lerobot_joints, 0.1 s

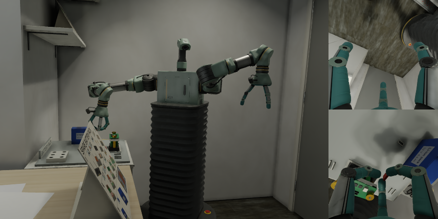R joints 61 70 -65 124 -150 123 -29, 392 -389 119, 6 -16 -98, -80 -60 5, 17, tips 0 -14 129, 16 6 131, -16 6 131. L joints 98 1 66 107 18 143 101, 330 500 334, 0 0 -100, 0 -100 0, 142, tips 0 82 147, 71 -41 147, -71 -41 147. Torso joints 328. Base. Camera 1740 537 470, -93 -35 -13, -36 93 3
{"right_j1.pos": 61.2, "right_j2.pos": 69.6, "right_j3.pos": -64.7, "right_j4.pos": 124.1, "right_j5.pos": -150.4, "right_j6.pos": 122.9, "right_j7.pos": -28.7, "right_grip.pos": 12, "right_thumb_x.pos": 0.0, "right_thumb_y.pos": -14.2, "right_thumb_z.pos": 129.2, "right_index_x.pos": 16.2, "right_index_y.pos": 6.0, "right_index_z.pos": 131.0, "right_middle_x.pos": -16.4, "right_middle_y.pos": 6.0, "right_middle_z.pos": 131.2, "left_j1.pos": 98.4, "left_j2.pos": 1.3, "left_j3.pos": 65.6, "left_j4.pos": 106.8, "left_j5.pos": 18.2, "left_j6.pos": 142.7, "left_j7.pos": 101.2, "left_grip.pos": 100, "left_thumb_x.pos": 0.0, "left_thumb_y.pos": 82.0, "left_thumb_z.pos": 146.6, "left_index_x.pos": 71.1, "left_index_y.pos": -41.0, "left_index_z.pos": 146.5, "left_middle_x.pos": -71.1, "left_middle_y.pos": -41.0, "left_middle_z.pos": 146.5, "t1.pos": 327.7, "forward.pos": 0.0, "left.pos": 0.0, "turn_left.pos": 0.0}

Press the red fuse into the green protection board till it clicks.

{"right_j1.pos": 62.4, "right_j2.pos": 64.8, "right_j3.pos": -66.4, "right_j4.pos": 130.2, "right_j5.pos": -159.0, "right_j6.pos": 132.8, "right_j7.pos": 5.2, "right_grip.pos": 1, "right_thumb_x.pos": 0.0, "right_thumb_y.pos": -14.4, "right_thumb_z.pos": 129.1, "right_index_x.pos": 8.8, "right_index_y.pos": 4.9, "right_index_z.pos": 127.2, "right_middle_x.pos": -8.8, "right_middle_y.pos": 4.9, "right_middle_z.pos": 127.4, "left_j1.pos": 98.3, "left_j2.pos": 1.3, "left_j3.pos": 65.6, "left_j4.pos": 106.9, "left_j5.pos": 18.3, "left_j6.pos": 142.7, "left_j7.pos": 101.2, "left_grip.pos": 100, "left_thumb_x.pos": 0.0, "left_thumb_y.pos": 82.0, "left_thumb_z.pos": 146.6, "left_index_x.pos": 71.1, "left_index_y.pos": -41.0, "left_index_z.pos": 146.5, "left_middle_x.pos": -71.1, "left_middle_y.pos": -41.0, "left_middle_z.pos": 146.5, "t1.pos": 328.2, "forward.pos": 0.1, "left.pos": 0.1, "turn_left.pos": 0.0}
